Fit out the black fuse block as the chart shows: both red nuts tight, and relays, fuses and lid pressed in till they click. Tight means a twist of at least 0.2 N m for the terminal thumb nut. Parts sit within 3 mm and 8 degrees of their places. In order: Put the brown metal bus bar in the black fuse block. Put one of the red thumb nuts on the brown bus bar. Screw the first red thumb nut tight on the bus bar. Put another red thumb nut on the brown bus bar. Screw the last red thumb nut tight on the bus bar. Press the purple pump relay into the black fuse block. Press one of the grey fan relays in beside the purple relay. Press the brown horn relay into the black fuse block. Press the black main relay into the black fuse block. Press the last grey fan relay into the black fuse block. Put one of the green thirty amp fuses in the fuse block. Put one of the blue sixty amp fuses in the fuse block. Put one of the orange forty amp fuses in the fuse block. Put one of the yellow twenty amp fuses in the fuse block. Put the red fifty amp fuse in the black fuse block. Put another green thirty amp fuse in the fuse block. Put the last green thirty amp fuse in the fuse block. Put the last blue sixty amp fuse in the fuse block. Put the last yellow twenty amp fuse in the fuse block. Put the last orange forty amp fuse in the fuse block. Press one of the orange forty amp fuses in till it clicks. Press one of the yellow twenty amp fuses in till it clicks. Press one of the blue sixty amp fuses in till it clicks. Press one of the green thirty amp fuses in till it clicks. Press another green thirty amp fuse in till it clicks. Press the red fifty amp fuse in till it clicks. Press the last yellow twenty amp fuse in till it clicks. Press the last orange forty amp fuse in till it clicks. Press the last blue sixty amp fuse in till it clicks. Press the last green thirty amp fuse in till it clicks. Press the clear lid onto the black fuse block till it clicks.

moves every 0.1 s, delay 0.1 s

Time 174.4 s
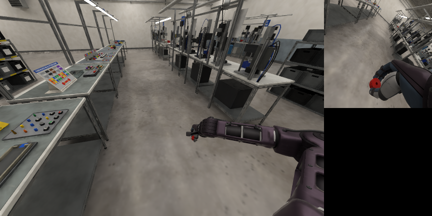C535 R542620349500600500504500600019t513522605i520553605m506555605r492536547l482535543e597561289 E486535

B535499500
B539499500
B541500500
Rt504520494i498489496 B543500500
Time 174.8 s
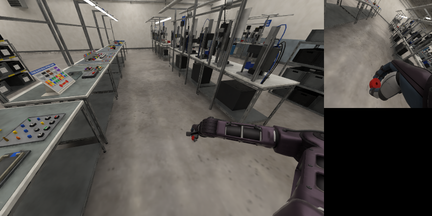C535 R542620348500600500504500600019t513522605i520553605m506555605r492536547l482535543e597561289 E486535

B546500499
B549500499
B551500500
B553499500
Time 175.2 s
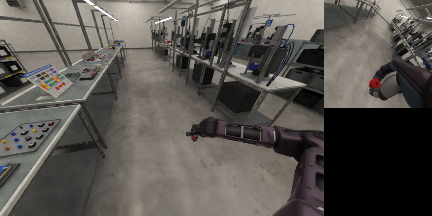C535 R542620349500600500504500600020t514522605i520553605m506554605r492536547l482535543e597561289 E486535

B555499499
Rt501520493 B557500499
B560500500
B561500500
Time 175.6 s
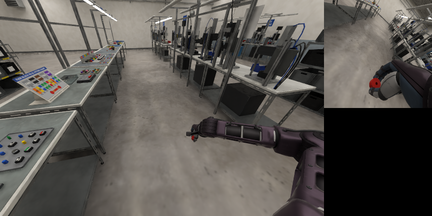C535 R542620348500600500504500600019t513522605i520554605m506554605r492536547l482535543e597561289 E486535

B563500499
B564500499
B565499500
B567499500
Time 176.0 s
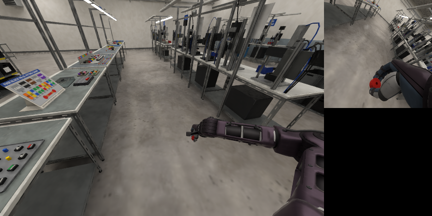C535 R542620348500600500504500600019t513522604i520554605m506555605r492536547l482535543e597561289 E486535

B568500499
B569500499
B569500500
B571499500
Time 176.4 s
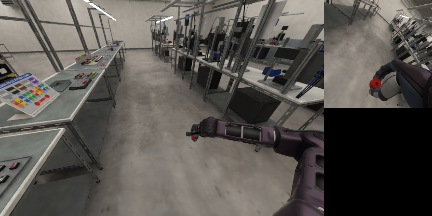C536 R542620348500600500504500600019t513522604i520554605m506555605r492536547l482535543e597561288 E486535

B573499499
B571500499
B572500499
B571499499
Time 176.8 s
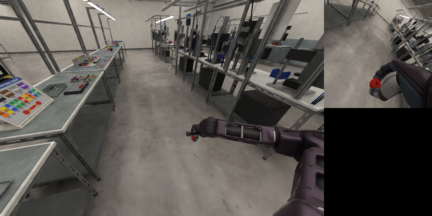C536 R542620348500600500504500600019t513522604i520554605m506555605r492536547l482535543e597561288 E486535

B573499500
B572500500
B573500499
B573500499
